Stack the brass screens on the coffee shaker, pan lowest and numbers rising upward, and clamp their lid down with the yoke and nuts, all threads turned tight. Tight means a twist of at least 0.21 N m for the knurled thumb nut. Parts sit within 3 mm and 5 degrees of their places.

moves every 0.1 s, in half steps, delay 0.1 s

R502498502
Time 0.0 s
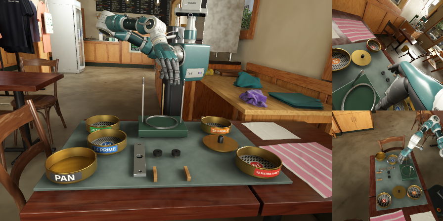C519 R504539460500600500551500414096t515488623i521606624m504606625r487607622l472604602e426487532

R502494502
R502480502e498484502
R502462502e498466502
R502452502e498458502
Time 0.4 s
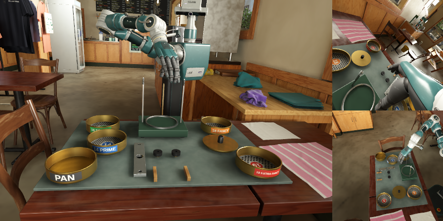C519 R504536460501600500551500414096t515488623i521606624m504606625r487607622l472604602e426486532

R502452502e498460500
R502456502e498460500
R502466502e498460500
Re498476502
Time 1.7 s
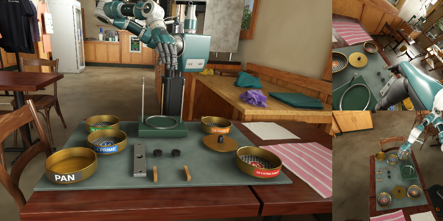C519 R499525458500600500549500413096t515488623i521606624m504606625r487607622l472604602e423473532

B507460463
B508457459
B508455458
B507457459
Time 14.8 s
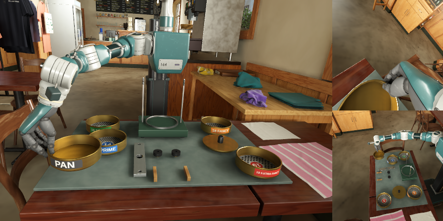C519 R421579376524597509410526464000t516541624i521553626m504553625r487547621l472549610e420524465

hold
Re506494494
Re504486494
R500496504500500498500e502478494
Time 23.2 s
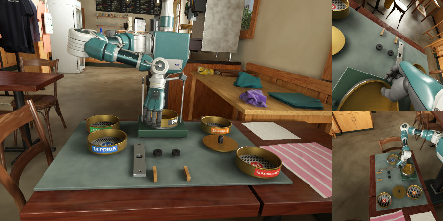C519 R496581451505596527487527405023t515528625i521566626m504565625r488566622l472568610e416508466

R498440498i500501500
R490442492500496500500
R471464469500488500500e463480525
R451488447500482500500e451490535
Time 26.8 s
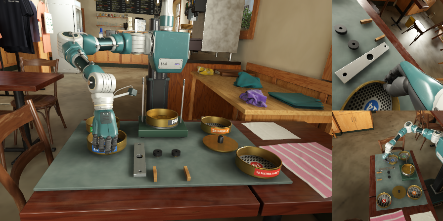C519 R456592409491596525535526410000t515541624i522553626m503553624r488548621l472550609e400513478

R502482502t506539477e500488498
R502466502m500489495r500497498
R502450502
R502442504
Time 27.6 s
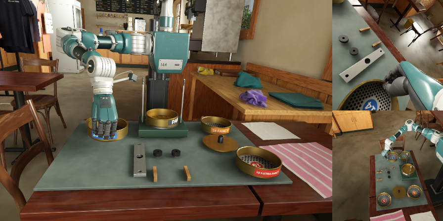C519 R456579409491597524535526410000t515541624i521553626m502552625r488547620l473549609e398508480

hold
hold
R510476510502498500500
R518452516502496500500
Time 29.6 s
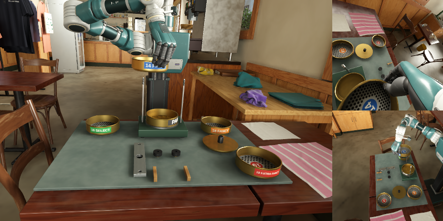C519 R501522446483597520568526432000t515541624i521553626m502552625r487547620l473549609e413484472

R574526564502482500500
R559556552500484500500
R533582531e516526482
R512598512502498500500e502534488
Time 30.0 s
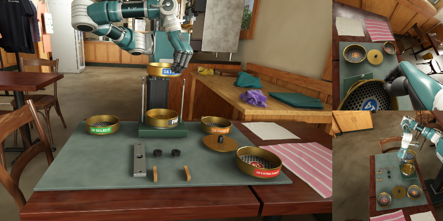C519 R513530456481597518575526440000t515541624i521553626m502552625r487547620l473549609e421485468

R500606502
R500608502
R502604502
R502594502
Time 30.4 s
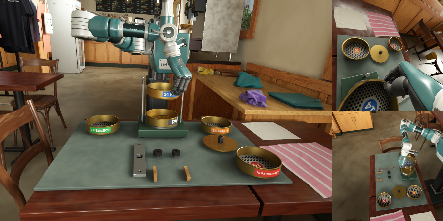C519 R514554457481596519576526440000t515541624i521553626m502552625r487547620l473549609e421493465

R500572504e504532494
R500548504e498516498
R500524502
hold
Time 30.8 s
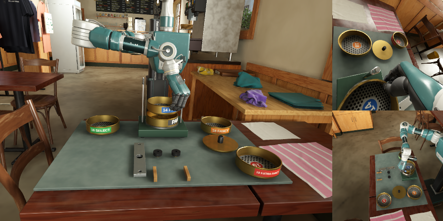C519 R513568457482597518576526440000t515541624i521553626m502552625r487547620l473549609e422501463

hold
hold
R500504504498498502500
R498512506
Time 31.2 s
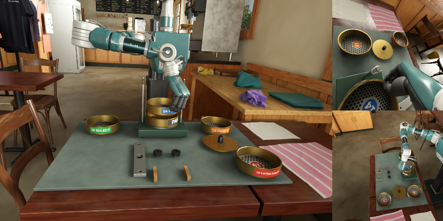C519 R513568457482597518576526440000t515541624i521553626m502552625r487547620l473549609e422501463

R498518506
R498516502
R502510502
R504506502498500500500t502531484i498478490m502492496
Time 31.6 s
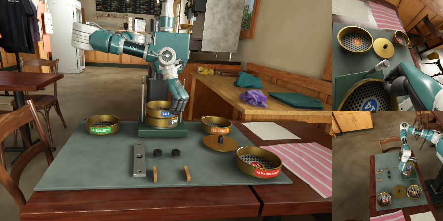C519 R513572457481597517576525440000t515541624i521553626m502552625r487547620l473549609e422503463

Rt500511496i500492497m501497499
R500500502t500499500i500501500m500501500r500501500
R500500502t500499500m499501500r500502500l500502500
Rt500499500i499502500m499502500r500503500l500503500
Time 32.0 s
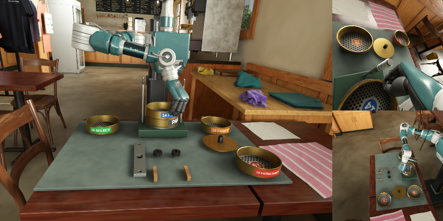C519 R513573457482597516576524440000t515539625i521554626m503552625r487547620l473549609e422504463

Rt500499499i499502499m500502499r500503500l500504500
R502498502t500495499i499506499m500506499r500508500l500507500
Rt500490499i500511499m501511500r500514501l500514500
Rt500490500m501510501r500513501
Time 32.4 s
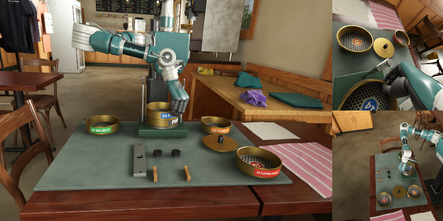C519 R513573457481597516576525440007t515536624i520558626m502557624r487553620l473555609e422504463

Rt500494501i501505500r500510501l499510500
Rl500505500
Rm501501500
hold
hold
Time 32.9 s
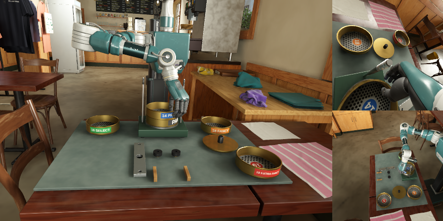C519 R513573457481597516576525440023t515528625i521566625m504565625r487565621l473568609e422504463

R502476504
R500452502500502500500t500499500i500501500m500501500r500501500l500501500
R496440502
R484442500500504500500r500501500
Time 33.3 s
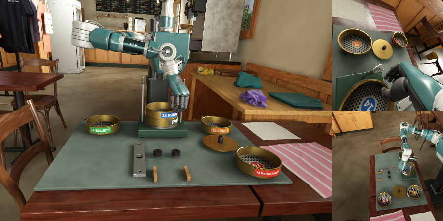C519 R513566457482597516576525439023t515528625i521566625m504566625r487566621l473568609e421501464

R452460495500510500500e449482531
R420482490500516502500
R398498487500520502500
R394510487500522502500
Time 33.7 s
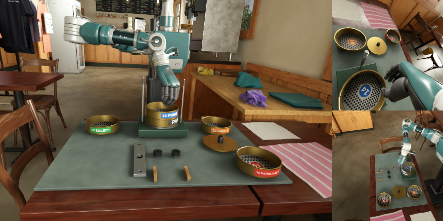C519 R500559455483597518570525433024t515527625i521566625m504566625r487567621l473568609e411498470

R394520487502522502500
R398528487502522502500
R398536485500522502500
R400540487500520502500
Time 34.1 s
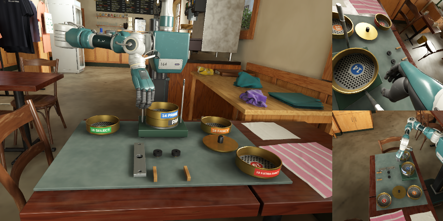C519 R477564452485597521557526422024t515527625i521566625m504566625r487567621l473568609e394504485

R400542487500520502500
R400542487500522502500
R404540488498520502500
R412538490500518502500
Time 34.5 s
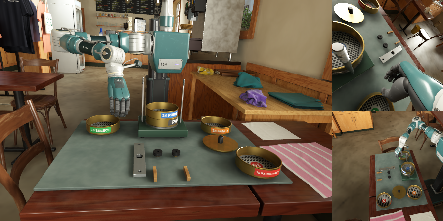C519 R452575448488596524543526414024t515527625i521566625m504566625r487567621l473568609e381510506

R432530490500514500500
R454520493500510500500
R476510499
R494502502498502502500
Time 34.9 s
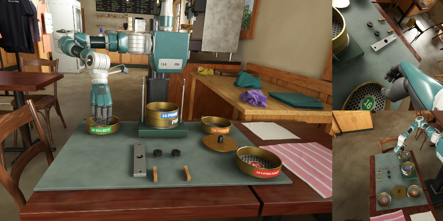C519 R441580446490596525536527411024t515527625i521566625m504566625r487567621l473568609e379511512

R502498502
hold
hold
hold
R502516504
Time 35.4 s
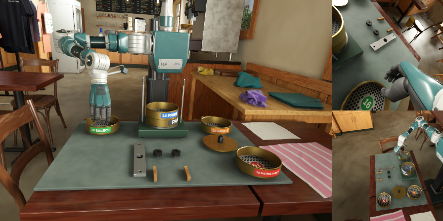C519 R441580446489596524535526410024t515527625i521566625m504566625r487567621l473568609e379511513

R502534508502502498500
R500542508
R500538506t500504500i500497500m500498500r500497500l500498500
R502534504t500506500i500495500m500495500r500495500l500495500
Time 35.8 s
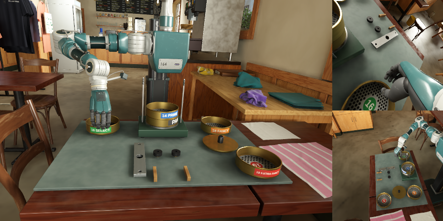C519 R441588447490596526535527410023t515528625i521566625m504566625r487566621l473568609e379511511

R502530502i500495500
R500518502t500505500i500494500m500495500r500495500l500495500
Rt500505500i500495500m500495500r500495500l500495500
Rt500505500i500494500m500495500r500495500
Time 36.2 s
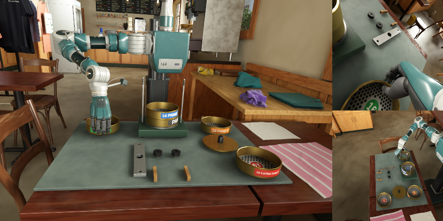C519 R441592447491596525535527410012t515534625i521560626m504561625r487561622l473563609e380511510

Rt500505500i500494500m500495500r500495500l500495500
Rt500505500i500494500m500495500r500495500l500495500
Rt500505500i500498500m500495500r500495500l500495500
Rt500502500m500495500r500496500l500495500
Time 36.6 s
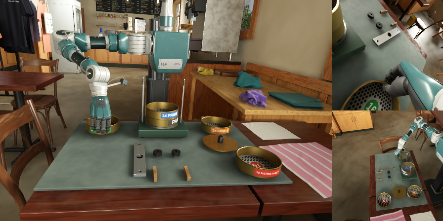C519 R441592447491596525535527410001t515539625i521555626m504555626r487554622l472556609e380511510

Rt502516494i499490496m500497498r500495500l500494500
Rt504531485i498482492m501493496
Rt506541475i498476488m501490493
Rt506539477r501494497
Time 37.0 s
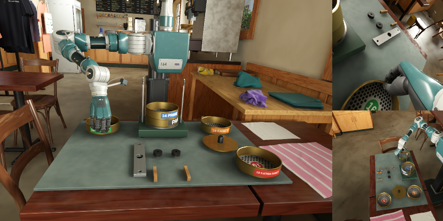C519 R441592447491596525535527410000t514542624i519554626m504554625r487550622l472550609e379511510

R502496502i500475488m500488494
R502484502m500488494
R502468502t506538477r501496498
R504452502
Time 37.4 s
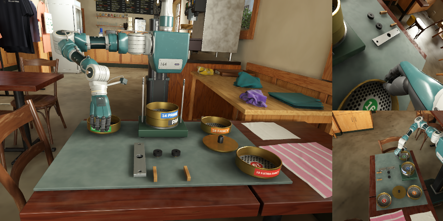C519 R441590447491596525535527410000t516542624i521554626m503553625r487547620l472550609e379511511

R504442500m502490495r501499500
R502448502
R502462502
R502478502
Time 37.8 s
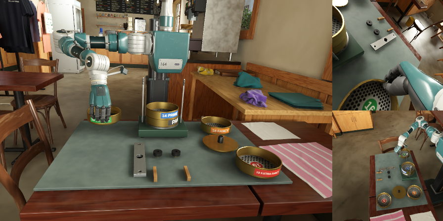C519 R441580447491596525535526410000t516542624i522554626m504553625r488547621l472550609e378511513

hold
hold
hold
R506474502
